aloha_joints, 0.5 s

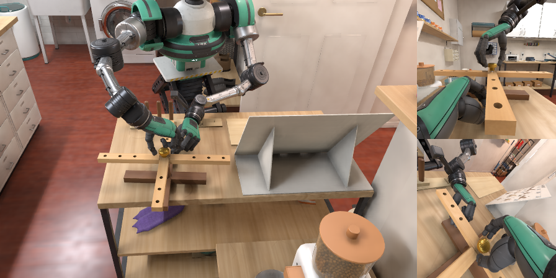R joints 97 45 -86 44 124 -92 -88, 591 -334 126, 0 0 -100, 1 100 0, 41, tips 15 19 124, 24 75 125, 7 75 125, -10 40 66, -22 39 60. L joints 53 0 -77 81 -20 -39 108, 505 -279 37, 26 -73 -63, -89 6 -44, 4, tips 16 -37 125, 24 -57 126, 6 -57 125, -10 -40 66, -22 -39 60. Torso joints 232. Base. Camera 1341 -563 757, -71 36 -61, 43 90 3
[0.924, -0.005, -1.345, 1.421, -0.349, -0.679, 1.885, 0.05, 0.016, -0.037, 0.125, 0.024, -0.057, 0.126, 0.006, -0.057, 0.125, -0.010, -0.040, 0.066, -0.022, -0.039, 0.060, 1.697, 0.787, -1.493, 0.775, 2.166, -1.604, -1.544, 0.42, 0.015, 0.019, 0.124, 0.024, 0.075, 0.125, 0.007, 0.075, 0.125, -0.010, 0.040, 0.066, -0.022, 0.039, 0.060, 0.232, 0.000, 0.000, 0.000]

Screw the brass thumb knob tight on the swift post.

[0.920, -0.008, -1.349, 1.410, -0.352, -0.677, 1.886, 0.19, 0.008, -0.023, 0.126, 0.024, -0.057, 0.126, 0.006, -0.057, 0.126, -0.010, -0.040, 0.066, -0.021, -0.039, 0.059, 1.697, 0.788, -1.493, 0.774, 2.163, -1.601, -1.529, 0.29, 0.015, 0.024, 0.124, 0.024, 0.068, 0.125, 0.007, 0.065, 0.125, -0.010, 0.040, 0.066, -0.021, 0.039, 0.060, 0.232, 0.000, 0.000, 0.000]
